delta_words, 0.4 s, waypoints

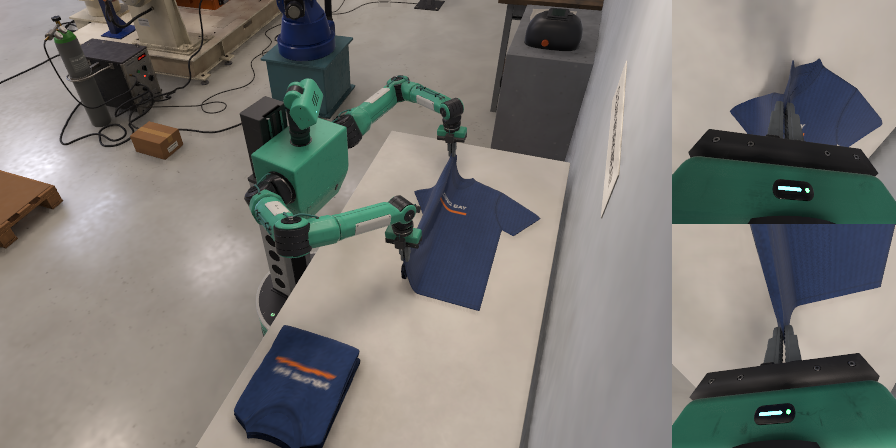R 149 1268 1163, 8 100 -4, 91 -9 -41, 5. L 399 1271 1736, 9 100 -3, 91 -10 -41, 4. Base. Camera 1429, -5 69 73, 100 7 0

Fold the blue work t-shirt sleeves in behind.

R right 29 up 36 near 13 tipnear 1 tipright 1 open 2 L right 29 up 37 near 14 tipnear 1 tipright 1 close 3
